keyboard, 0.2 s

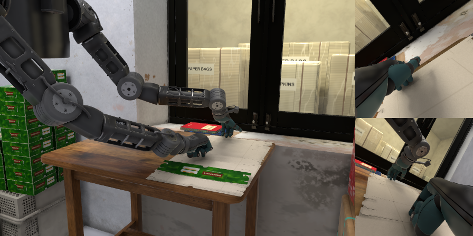R 94 370 1097, 38 80 47, 67 -59 45, 0, tips 21 44 80, 17 48 125, 6 43 74, -10 40 66. L 218 376 1324, 0 100 0, -42 0 -91, 0, tips 64 -96 80, 23 -80 105, 5 -84 112, -13 -78 106. Camera 383, 0 20 98, 100 0 0

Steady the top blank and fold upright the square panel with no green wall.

L> f4 s1
